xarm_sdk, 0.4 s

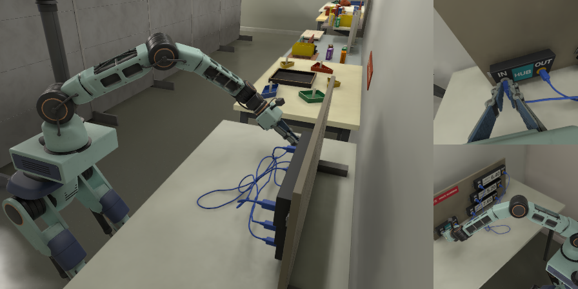R 733 405 85, 79 0 -61, 0 -100 0, 14. Base. Camera 845 -712 666, -32 82 -48, 93 38 2
arm.set_servo_cartesian([733.2, 405.0, 84.9, -179.8, -52.4, -0.4])
arm.set_gripper_position(84)
base.move(0.0, 0.0, 0.0)

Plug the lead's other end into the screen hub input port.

arm.set_servo_cartesian([750.2, 405.2, 84.9, -179.7, -52.6, -0.4])
arm.set_gripper_position(48)
base.move(-0.1, 0.0, 0.0)
